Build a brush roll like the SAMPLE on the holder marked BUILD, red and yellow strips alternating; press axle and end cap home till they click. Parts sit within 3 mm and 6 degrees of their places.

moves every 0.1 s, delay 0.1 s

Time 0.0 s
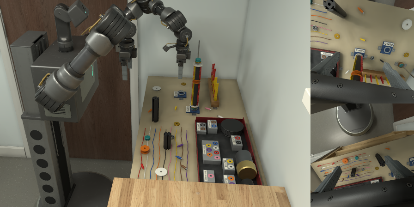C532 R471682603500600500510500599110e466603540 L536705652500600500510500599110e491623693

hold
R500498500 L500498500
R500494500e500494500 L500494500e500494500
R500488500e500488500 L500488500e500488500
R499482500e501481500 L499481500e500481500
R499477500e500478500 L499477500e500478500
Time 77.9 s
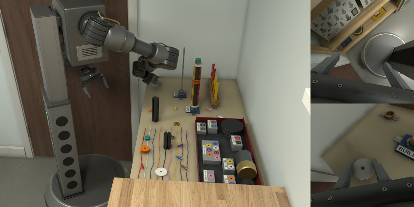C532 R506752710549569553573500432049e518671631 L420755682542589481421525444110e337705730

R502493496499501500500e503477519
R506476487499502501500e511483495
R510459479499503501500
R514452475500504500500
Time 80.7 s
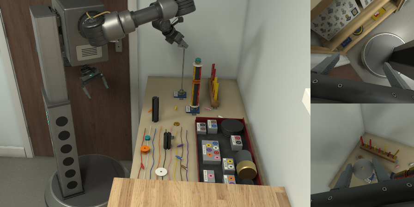C532 R544682692558570543560500420049e532604615 L420755682542589481421525444110e336705730

R503503503
R500504501
R499505500
R500506500
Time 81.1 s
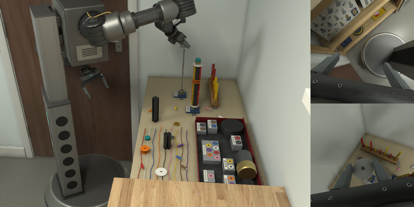C532 R544683692558570543560500420049e532606615 L420755682542589481421525444110e336705730

hold
hold
hold
hold
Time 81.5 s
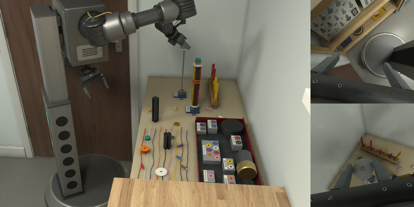C532 R544684692557570543560500420049e532607615 L420755682542589481421525444110e336705730

hold
R500521500
R500542500e505532503
R500556500e505542504
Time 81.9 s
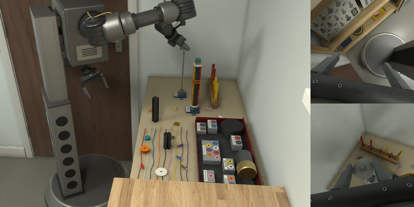C532 R544692692557570543560500420049e533613616 L420755682542589481421525444110e336705730

R501555500e503541502
R500555499e503543500
R499554499e501543498
R499555499e499541499
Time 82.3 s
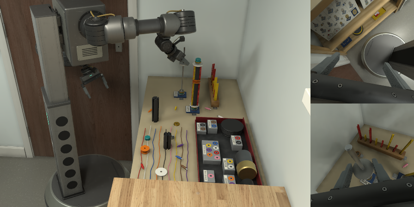C532 R544714692558570543560500420049e534630617 L420755682542589481421525444110e337705730

R499555499e498537501
R500554500e495536503
R500552500e494537501
R500543500e494535497
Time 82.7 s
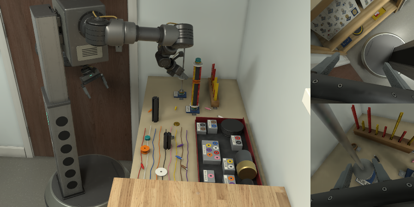C532 R544733692558570543560500420049e533641618 L420755682542589481421525444110e336705730

R499533499e495528496
R500526499e495523496
R499524500e494523496
R500520500e495518497
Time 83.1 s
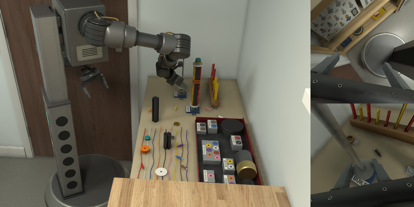C532 R544748692558570543560500420049e530656617 L420755682542589481421525444110e337705730

R500515500e496512500
R500507500
hold
hold
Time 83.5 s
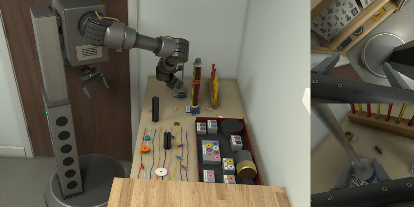C532 R544751692558569543560500420049e529659617 L420755682542589481421525444110e337705730

R499501500500500500515
hold
hold
hold
R494497495
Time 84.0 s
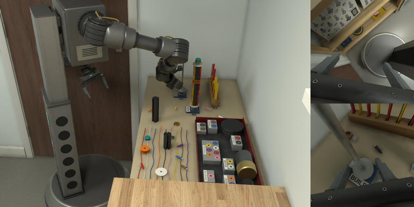C532 R544752692558569543560500420064e529659617 L420755682542589481421525444110e337705730

R483491487
R475486477500497500486e508493476
R473482468501491500500e510491462
R475480462502486499500e511489448
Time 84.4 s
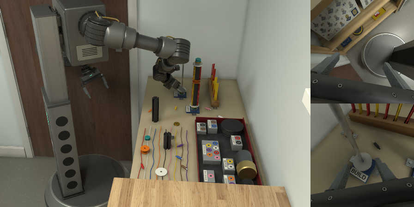C532 R537748686557569545562500422064e532657608 L420755682542589481421525444110e337705730

R476478457503483499500e508491438
R477477456503482499500e500500428
R476476455504482498500e492505417
R476476456504481498500e482509411
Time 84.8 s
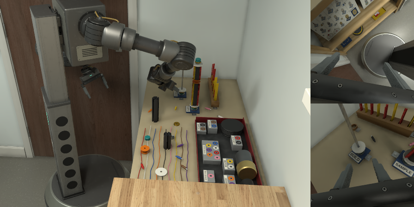C532 R529740672547568557576501435050e534654589 L420755682542589481421525444110e336705730

R476476456504481498500e473506409
R477476456504481498500e467498412
R476476455504481498500e461491417
R475476454504481498500e460481426
